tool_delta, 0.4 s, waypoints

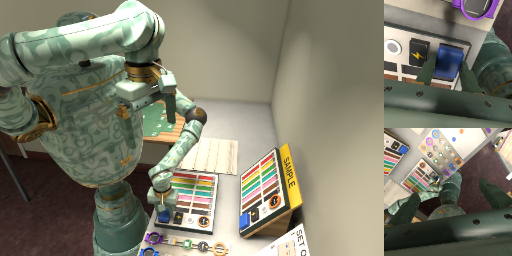R -89 302 458, 3 100 -2, -64 0 -77, 110. L -115 838 657, 0 100 0, -99 0 16, 43. Base. Camera 885, 0 55 84, 100 1 0

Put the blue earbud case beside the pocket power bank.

L500500508500500500490 B500500500
